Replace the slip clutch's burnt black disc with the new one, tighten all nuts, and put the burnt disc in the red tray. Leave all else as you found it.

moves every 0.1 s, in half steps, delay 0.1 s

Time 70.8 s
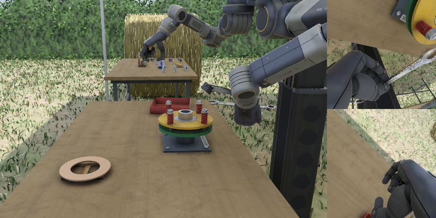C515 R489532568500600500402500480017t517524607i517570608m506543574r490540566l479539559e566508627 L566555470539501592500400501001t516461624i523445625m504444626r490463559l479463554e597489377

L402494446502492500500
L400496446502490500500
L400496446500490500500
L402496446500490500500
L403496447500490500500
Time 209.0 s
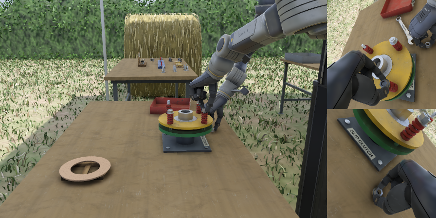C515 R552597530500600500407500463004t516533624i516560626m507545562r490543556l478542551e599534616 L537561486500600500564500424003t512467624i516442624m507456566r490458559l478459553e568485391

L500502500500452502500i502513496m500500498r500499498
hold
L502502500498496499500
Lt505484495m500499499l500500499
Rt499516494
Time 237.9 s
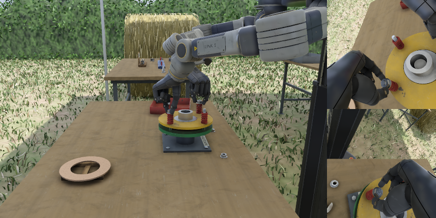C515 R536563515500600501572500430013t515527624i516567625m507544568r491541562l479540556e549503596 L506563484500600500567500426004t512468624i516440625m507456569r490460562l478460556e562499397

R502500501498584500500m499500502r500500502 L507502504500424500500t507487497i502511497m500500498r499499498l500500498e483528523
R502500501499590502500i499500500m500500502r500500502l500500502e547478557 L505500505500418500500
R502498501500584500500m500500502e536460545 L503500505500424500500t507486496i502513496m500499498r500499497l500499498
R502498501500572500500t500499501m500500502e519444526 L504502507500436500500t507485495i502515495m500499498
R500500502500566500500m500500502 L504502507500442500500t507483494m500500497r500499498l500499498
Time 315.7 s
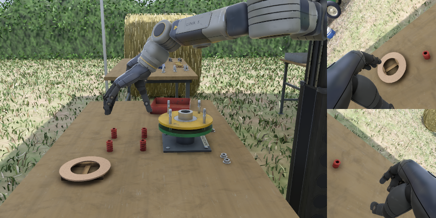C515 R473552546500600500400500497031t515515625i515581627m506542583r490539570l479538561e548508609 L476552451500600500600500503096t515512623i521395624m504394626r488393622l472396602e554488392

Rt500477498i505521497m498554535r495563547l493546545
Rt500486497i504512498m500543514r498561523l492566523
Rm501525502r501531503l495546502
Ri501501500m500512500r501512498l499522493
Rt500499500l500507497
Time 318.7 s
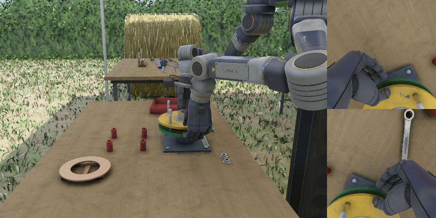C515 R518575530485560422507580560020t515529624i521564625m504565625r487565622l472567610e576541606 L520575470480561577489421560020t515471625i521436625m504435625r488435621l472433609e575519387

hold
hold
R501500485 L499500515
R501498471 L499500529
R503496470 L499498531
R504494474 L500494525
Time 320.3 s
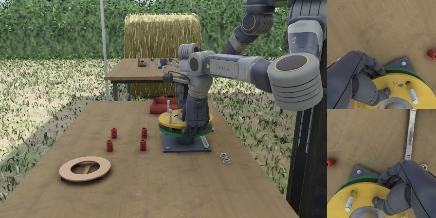C515 R518573522485561422507579561021t515529624i521566626m504565626r487566622l472566610e570541602 L519573478480561577489421560021t515470625i521434626m503435626r487434622l472433609e568521391

R501488498t500504500m500499500r500499500l501499500 L503488503t500495498i500504499m500502499r501503499
R504488499t500501499i500497499m500498499l501497499 L503488503t501489496i499509497m500505498r501503499
R504488499t501507498i500493499m500495499r501497499 L503488503t502483493i499514496m500507497r501504499l500502500
R502488500t501514495i500488497m500493497r501496499l500497499 L503488503t502486494r500504499
R501488498t502517494i500487497m500492497e488492503 L503486503t501492497m500506498
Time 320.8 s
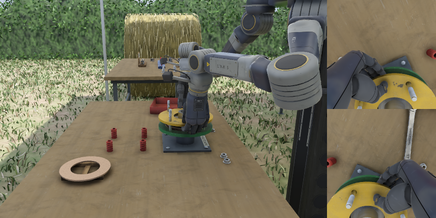C515 R518571522486561422507579561014t516537623i521566625m504566626r487567622l472564609e569541602 L519572478480561577489421560005t516456620i521436625m504436625r488434622l472433609e568520391

R503486497 L503486503i500511497m500506498r500504499l500503499
R503476497t501507497i499489497r500496499 L503476503m500507498
R503460497m500493498 L503460503i499512497e487478497
R503448497 L505448503l500501500e485472496
R503442497i500488497 L505442503i499512496e485474497
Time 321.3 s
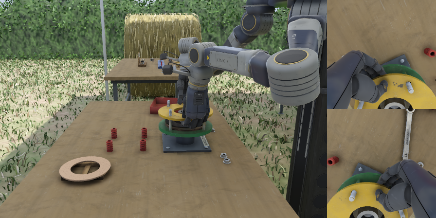C515 R518566522486561422507579561005t516544620i521564625m504564625r487565622l472564609e566539603 L519566478480561577489421560005t516456620i521436625m504437625r487435622l472435609e567518390

R503444497t500507497 L503444503t500493497e485476499
R503448497 L503448505
R503462497i499488496m501493497 L503462505
R503480497 Lm501506498
L503492503
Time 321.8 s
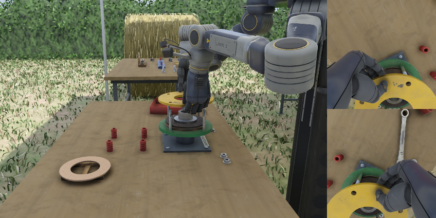C515 R518554522485561422507579561004t516544620i521564625m504563625r487565622l472563609e560534603 L519555478480561577489421560005t516456620i521436625m504437625r487435622l472434609e564512390

hold
hold
R485494497 L484494504
R456494496 L455494503
R424496494e460474487 L424494500e462486522
R404496493499500502500e450466481 L401494499e451482528
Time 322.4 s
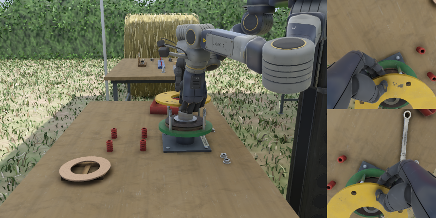C515 R513554522486561422507579561004t516544620i521563625m504563625r487565622l472563609e558533602 L515555478480561577489421560005t516456620i521436625m504437625r487435622l472434609e562512391

R393494493e446466474 L393492499500500502500e447484536
R393492491499502502500t500507498e445464468 L393492499e446484542
R393490491e445462462 L393490499e445482546
R395490493e446462456 L395490499500500502500e445482553
R400500494e451466452 L399498500e448488558
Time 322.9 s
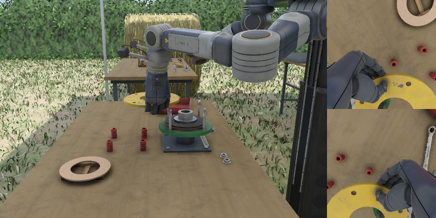C515 R484555521485561422507579560004t516544621i521564625m504563625r487565622l472563609e544524595 L485555476480561577489421560004t516456620i521436625m504437625r487435622l472434609e549508400

R407516492e459474450 L407514500499500504500e453496561
R436540493e476494461 L436540501e471510550
R476566495e498518476 L474566504t500494498m500507497r501504499l501501500e487528532
R499580496499500502500e511534485 L499582504e499538523
R505584497e513534485 L505584505e501540522
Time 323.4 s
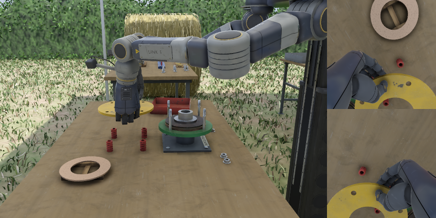C515 R464565520485560422507580560005t516544621i521564625m504563625r487565622l472563609e536521585 L465565476480561576490421561005t516456620i521436625m504437625r488435622l472434609e540510412

R505576497 L503574505
R503562497 L503562503r500504499
R501544496 L503544503
R503528495 L503528503
R503510497 L503512503
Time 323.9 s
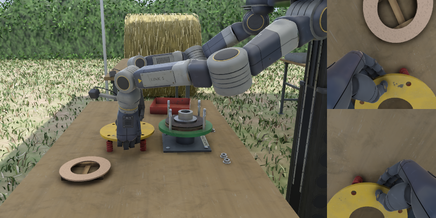C515 R464586520485560421507580560004t516544621i521564625m504563625r487565622l472563609e540529582 L465586476480561576490421561005t516456621i521436625m504437625r488435622l473435609e542520416

R503498497
hold
hold
R501500496t500505498i500492497m500495498 L501498506t500495498i500508498m500504498r500503499
Rt500502499i500498499m500499499r500499500 L501500506t500498500i500502500m500501500r500501500
R503502495t500499500i500501500m500501500r500501500l500501500 L501502506t500501500i500499500m500499500r500499500l500499500
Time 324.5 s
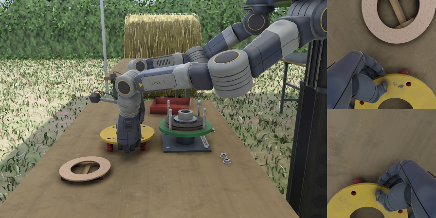C515 R464588520484560421506580560005t516543621i521563625m504563625r487565622l472563609e540530581 L465588476479561576491421561005t516457621i521437625m504437625r488436622l473435609e542521417

R502504500t500498500i500502500m500502500r500503500l500503500 L502504501t500502500i500498500m500498500r500497500l500497500
R502504516t500496501i500503500m500503500r500504500l500504500 L503504485t500504500i500497499m500497499r500496500l500496500
R500502535t500494501i500504500m500505500r500505500l500504500 L502502467t500504501i500496500m500496500r500496500l500495500
R501492547t499489502i500503500m500503500r500502500l500505500e508494525 L503492452t500502500i500498500m500497500l500498500e509492477
R502476549t499487502i500501500e505488530 L505476452l500499500e508484473
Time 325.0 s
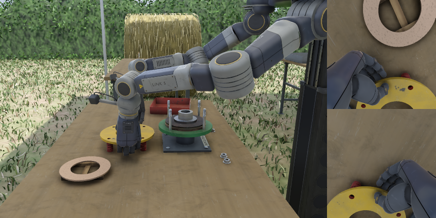C515 R464588524484560421506580559015t516537622i521567625m504567625r487569622l472567609e541531582 L465588472479561576491421561014t516462622i521433625m504433625r488431622l473431609e543521416

R500444541t499490502r500499500e501480529 L505444460t500505501e507476471
R502418533t500496501e496472528 L505418468t499508502e504466472
R501408531e494466526 L505408470t499509502r500501500e502458473
R501410529e493464522 L506410472t499507501
R501424522e494468516 L503424477t500505501
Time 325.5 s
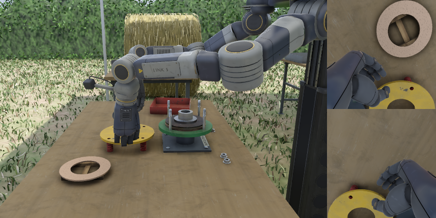C515 R464572534484560421506580560028t515526625i521568625m504568625r487569622l473571609e542525591 L466572461479561576491421561022t515469623i521432625m504432625r488431622l473430609e545514406

R502444516 L502444483
R500470510500500500500 L502470489
L501488498
R502498500t500499500
hold
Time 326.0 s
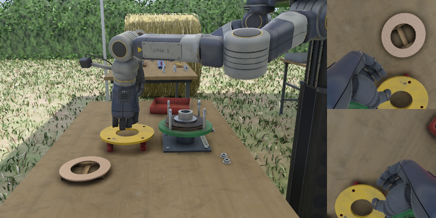C515 R463560538484560422507580560028t515526625i521568625m504568625r487569622l473571609e541519594 L466560457479561576491421561027t515474624i521432625m504432625r488431622l473430609e546508403

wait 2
Lt500502501i500498501
Lt500509502i501489503m500494502r500505497l500501500
Lt500522502i501479502m501481503r501519485l503513495
Lt500530499i502470498m502472501r502529464l506528480
Lt500527497i502474497m502472499r502521455l506528463
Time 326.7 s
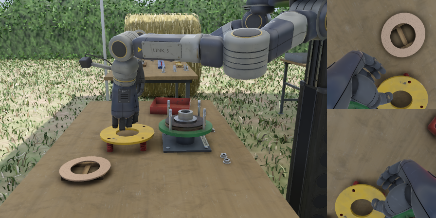C515 R464560538484560421507580560028t515525625i521568625m504568625r487569622l473571609e541520594 L466560458479561576491421561048t515485626i522420628m504424627r488440616l474434608e546508403

Lt500517497m502480498r501507464l501515461
Lm501490498r500500485l500504475
Lr501501496l501500491
Lt500501500r500500498l501500498
Lr500500498l501500498
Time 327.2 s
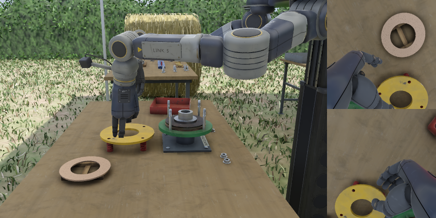C515 R464560538484560421507580560028t515525625i521568625m504568625r487569622l473571609e541520594 L466560458479561576491421561096t515512623i524396625m506394625r490461569l478462563e546508403

hold
Rt500495501i500506502m500503501r500498499 Lr500499499
Rt500484502i501518503m500513502r501486491l501493499 Ll500499499
Rt500472500i502530500m501526501r502472472l505476487 Lr500499499
Rt500471498i502528497m502531499r502476458l507468468 Ll500499499
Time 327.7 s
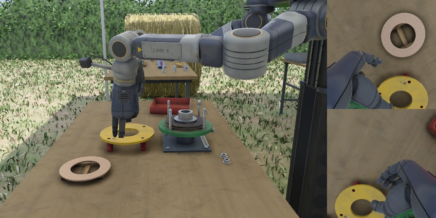C515 R464560538484560421507580560041t515519626i522577628m504573626r488564619l473569609e541520594 L466560458479561576491421561096t515512623i524396625m506394625r490460567l479462561e546508403

Rt500479496i501518496m502524498r502488458l505479459
Rr501498478l501494470
Rt500496499l500501484
Rt501499500r500500498l500500496
Rt500499500r500501496l500500497
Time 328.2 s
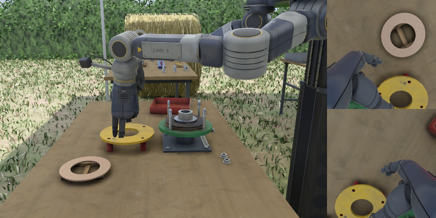C515 R464560538484560421507580560096t515488623i523606624m506606625r490540570l479539563e541520594 L466560458479561576491421561096t515512623i524396625m506394625r490460566l479461560e546508403

Rr500500498
R502482501r500500498 L502482500
R502460501 L502460500
R502448500 L504450501
R504448499 L504450501
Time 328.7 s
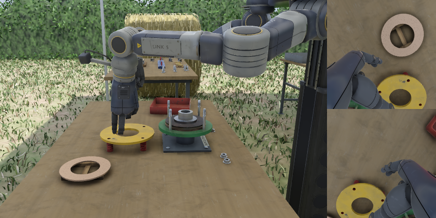C515 R463556538484560421506580560096t515487623i523606624m506606625r490540566l479539560e540518594 L466556457479561576491421561096t515512623i524396625m506394625r490460566l479461560e546506403

R504464499 L502464500
R502486500
L502498501
hold
hold
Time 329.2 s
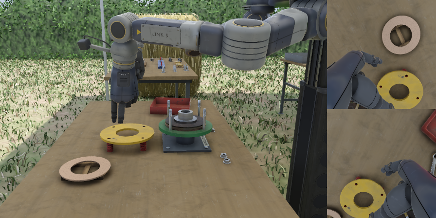C515 R463549538484560421507580560096t515487623i523606624m506606625r490540566l479539560e539515594 L466549458479561576491421561096t515512623i524396625m506394625r490460566l479461560e545503403

R504498501 B503499494
B508496480
B515491462
B521488448
B524486440
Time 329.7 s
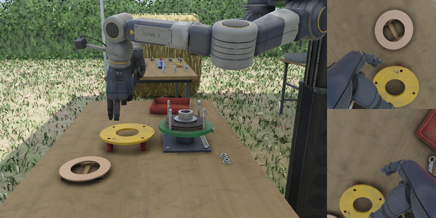C515 R463548548479560423510580560096t515487623i523606624m506606625r490540566l479539560e541515601 L461548467484561578495421561096t515512623i524396625m506394625r490460566l479461560e536503409

B524485437
L506496499500500500500 B523486441
B520489450
B514492464
B507496481
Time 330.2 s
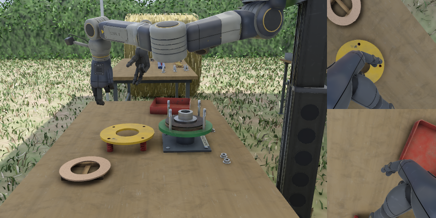C515 R464549592463560429523580555096t515487623i523606624m506606625r490540566l479539560e552515624 L443549514502561579508421561096t515512623i524396625m506394625r490460566l479461560e504503438

hold
hold
hold
hold
hold
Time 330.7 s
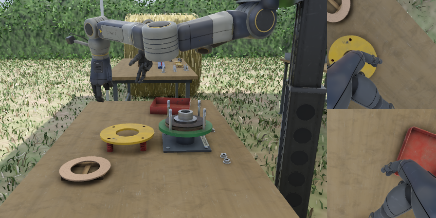C515 R466548596460560430525580555096t515487623i523606624m506606625r490540566l479539560e554515627 L442548519504561579510421560096t515512623i524396625m506394625r490460566l479461560e501503442

hold
R502498500
hold
hold
R505498495t500501500i500499501m500499500 L502500493t500499500i500501500m500501500
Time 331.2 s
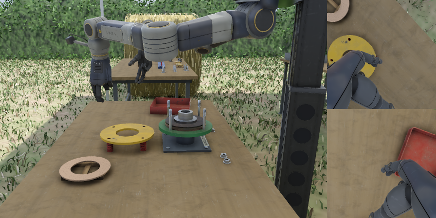C515 R465549597460560430525580555096t515487623i523606624m506606625r490540566l479539560e554515627 L442549520505561579510421560096t515512623i524396625m506394625r490460566l479461560e500503443

R523502476503494497500t500509501i500486501m500491500 L506504472494494499500t500491501i500509500m500510500
R544504454505488497500t500514501i500484501m500488500 L511508442490488500500t500488501i500511500m500512500
R562506431509484496500t500514501i500488500m500488500 L513510410485484499500t500485501i500509499m500512500
R576506414511480493500i500488500m500488500e508514498 L515514391481482498500t500487500i500510499m500512500e527490448
R581506408511478493500i500487500m500488500e501510498 L515516385479480499500t500487500i500512500m500512500e531486449
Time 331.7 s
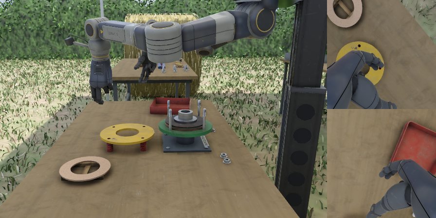C515 R474550588467564430522577560077t514500626i523590625m506595625r490540566l479539560e556518627 L443551508499567575505426567078t515500624i523408625m506406625r490460566l479461560e504504435

R579508411513478493500t500503498i500488500m500488500e496510493 L513516386479478497500t500487500i500513500m500512500e530490454
R579510411513478495500t500510500i500488500m500488500e486508487 L514518388480478495500t500489500i500507500m500512500e529492460
R579510411511478495500t500512500i500488500m500488500e482500484 L514518388480480495500t500496500i500501500m500501500r500500499e528492464
R579508409511478495500t500512500i500490500m500488500e472480486 L514516388480480495500i500503500m500502500r500499500e527492467
R581506408513478495500t500510500m500489500e462478478 L514516388480478493500t500499500i500502500m500502500r500499500e522490472
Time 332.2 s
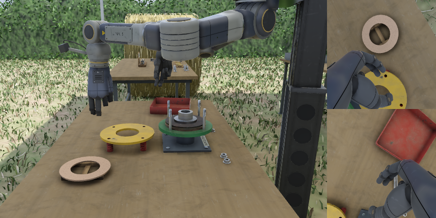C515 R496552562485573434512568572045t515512625i523570626m506575625r490540566l479539560e555520625 L446556475488580559488440579045t515482624i523422625m506423625r490460566l479461560e513501422

R581508410513478495500t500510500m500495500e453480468 L514516388480478493500t501492499i500505500m500507499r500500498l500500498e520492479
R575512412512480497500t500510500m500497500e447470461 L512516388480480493500t500499500i500501500m500501500r500501500l500501500e518492481
R564522416510484498500t501503499i500497499m500497499l500500499e449482451 L512518390479480491500t500493499i500504500m500503500r500500499l500500499e513494486
R549534422506488499500t500502500i501500500m500499500e457504442 L511524394481480490500t499502500i501500500m500499500r500500501l500500501e507498494
R531546433504492499500t500503500i500499500m500499500 L507544420481482490500e497508505
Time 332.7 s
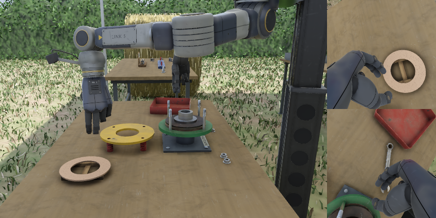C515 R516557538499581441500559581022t515527624i523564625m506564625r490540566l479539560e542514615 L449562443484590540467457584037t515478624i523426625m506426625r490460565l478461559e520499415

R515552445t501510498i499497499m500497499r500501498l500501498 L504566450481488490500i500499500m500499500e480522521
R506550455t500502500i500499500m500499500r500501500l500501500 L498578484484494492500e473534533
R504542464i500502500m500501500r500500501l500500501 L495578505486498495500e470538538
R504524481 L497572513489500497500e474536537
R503506495 L499558513491500496500e476530537
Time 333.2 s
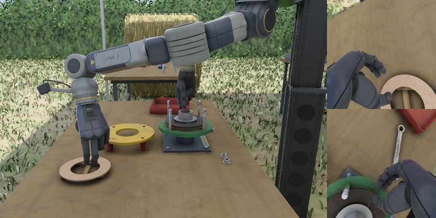C515 R521570522502582443498557582017t515531624i523563625m506563625r490540566l478539559e536519602 L449580430488596524456473586039t515480624i524426625m506425625r490460566l478461560e516505420

R504498501500498500500 L502532508493500498500
L503508503
hold
hold
hold
hold
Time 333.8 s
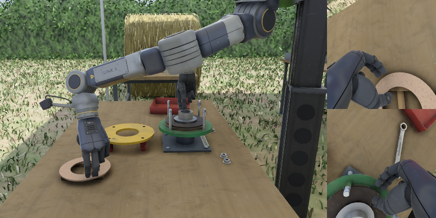C515 R521571521502582443497557582020t515530624i523564625m506564625r490540566l478539560e536519602 L448589431490598519456478587039t515480624i524426625m506425625r490460566l478461560e513509424

L503496503
hold
hold
hold
R503510497 L502498501500474500500
R504520493 L503500503500448500500
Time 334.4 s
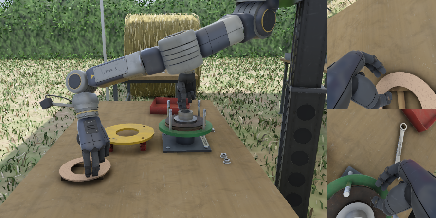C515 R521571521502582443497557582020t515530624i523564625m506564625r490540566l478539560e536519602 L448588431490598519453478586039t515480624i524426625m506425625r490460566l478461560e513509424

R503522489 L503502505500440500500
R502518489 L505502503500436500500
R502510489 L505500503500434500500e481504533
R503504489 L505500503500434500500
L505498503500436500500
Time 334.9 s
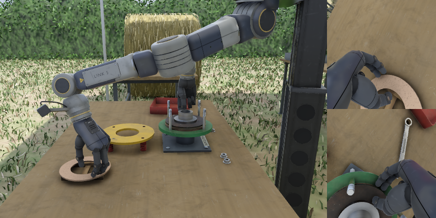C515 R521576518502582443497557582020t515530624i523564625m506564625r490540566l478539560e536522599 L448589431481598510413478544039t515480624i524426625m506425625r490460566l478461560e508512432

L505500505500440500500
L503500503500458500500
L504498501500480500500
L505498503500490502500
L501496504499492502500e498508509
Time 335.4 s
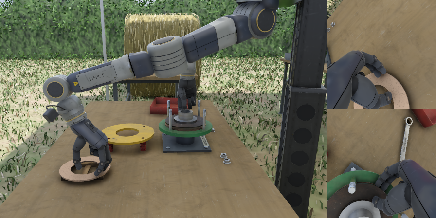C515 R521576518502582443497557582020t515530624i523564625m506564625r490540566l478539560e536522598 L448590431479598502403479506039t515480624i524426625m506425625r490460566l478461560e505513438

L499496502499492502500e498520519
L502498501500490500500e500528525
L504498501500490500500e500530525
L502496501500490500500e499524531
L502496501500490500500e496520536
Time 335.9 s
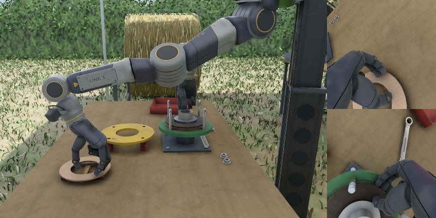C515 R521576518502582443497557582020t515530624i523564625m506564625r490540566l478539560e536522598 L448589431478597500403478497039t515480624i524426625m506425625r490460566l478461560e506519441

L507500502498490500500e494520534
L504498501498490500500e492510537
L502496500498488500500e491500537
L505498503500490500500e488498536
L507500502500492500500e488494534
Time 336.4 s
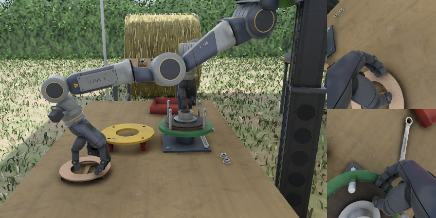C515 R521576518502582443497557582020t515530624i523564625m506564625r490540566l478539560e536522598 L448589431478598498403478487039t515480624i524426625m506425625r490460566l478461560e505523450

L507500502498494500500e486492528
L505498503498496500500
hold
hold
hold
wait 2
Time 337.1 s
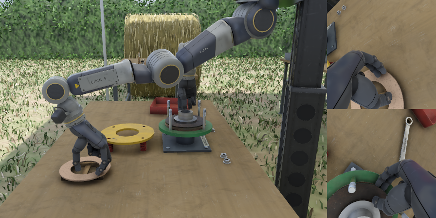C515 R521576518502582443497557582020t515530624i523564625m506564625r490540566l478539560e536522598 L448590431478598497404478484039t515480624i524426625m506425625r490460566l478461560e503523456

hold
L507496502
hold
hold
hold
L504496499500496500500e490484509
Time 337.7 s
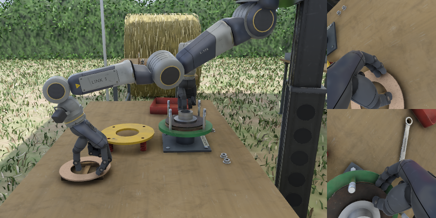C515 R521576518502582443497557582020t515530624i523564625m506564625r490540566l478539560e536522598 L448590431478598497404478484039t515480624i524426625m506425625r490460566l478461560e503524456

L504498501500494500500e485480514
L503498505e492486508
Le496492501
hold
hold
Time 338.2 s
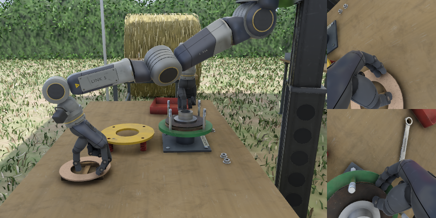C515 R521576518502582443497557582020t515530624i523564625m506564625r490540566l478539560e536522598 L448590431478598496404478481039t515480624i524426625m506425625r490460566l478461560e502521459

L504496501500496500500e493488506
L504496501500494500500e489480513
L503496503500496500500e491476513
L503496503498496500500e490476511
L505498505e490478509
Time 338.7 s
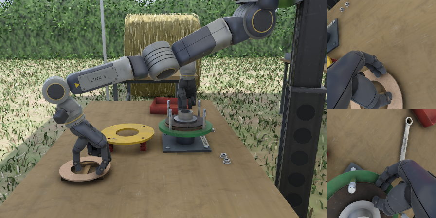C515 R521576518502582443497557582020t515530624i523564625m506564625r490540566l478539560e536522598 L448590431479598496405478478039t515480624i524426625m506425625r490460566l478461560e500518461

L507498502500498500500
hold
hold
hold
R503500497 L504496501500524500500
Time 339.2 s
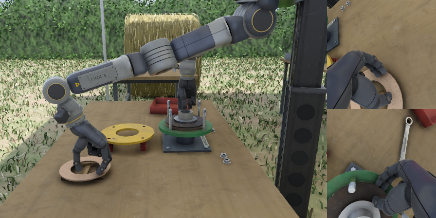C515 R521576518502582443497557582020t515530624i523564625m506564625r490540566l478539560e536522598 L449590431479598495405478477039t515480624i524426625m506425625r490460566l478461560e499516463

R502500493496500501500 L504496501500546500500
R501496498485500499500 L504496501500556500500
R503494503473500498500m500501501 L506496501500560500500
R503494505468500497500 L504494499498560500500
R503490505467500500500i500497500 L504494499498560500500e511520547
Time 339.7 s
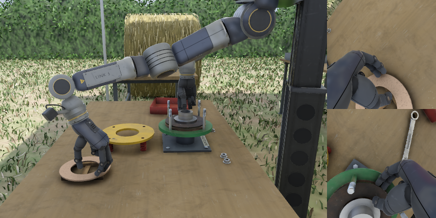C515 R521575517503574433498567574022t515529624i524567625m506565626r490540566l478539560e539524603 L449589431479598505405478521039t515480624i524426625m506425625r490460566l478461560e500520471

R503490505467500500500 L504496499500562500500
R503490505469500499500e552524543 L504498499500562500500
R503490503471500499500e547522534 L502496500500560500500
R502490500473500498500i500496499m500498499e545524524 L500496500500560500500
R503492495479500499500m500498499e534520514 L502498500498556500500
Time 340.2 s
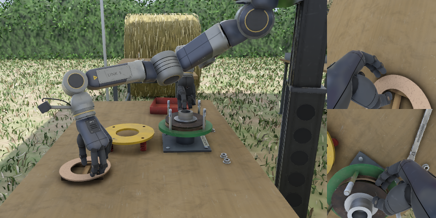C515 R521572518503551414498586551021t515529624i524565626m506566626r490540566l478539560e553532615 L449588431485598516432478570039t515480624i524426625m506425625r490460566l478461560e505527483

R502494491484500500500 L501496498498548500500
R501496487485500499500 L502496500500530500500
R503496487487500499500
R503496487487500499500
R502496489488500501500i499500500 L502500500
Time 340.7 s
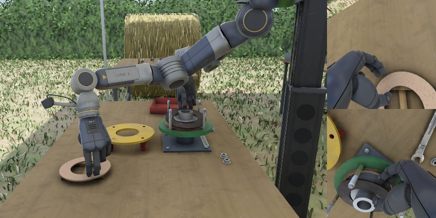C515 R521570514503537407499593537019t515529624i524563625m506564625r490540566l478539560e560537616 L449588431490598519456478587039t515480624i524426625m506425625r490460566l478461560e509532488

R502496493492500500500
hold
R502498500i500501500
hold
hold
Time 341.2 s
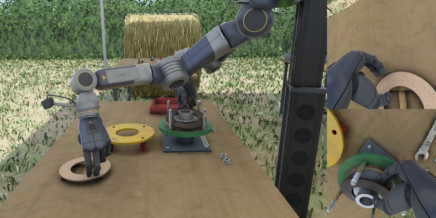C515 R521569513503533406499595533020t515529624i523564625m506564625r490540566l478539560e562539616 L449588431490598519456478587039t515480624i524426625m506425625r490460566l478461560e509532488

hold
R502500501
R504502501 L500500500
hold
hold
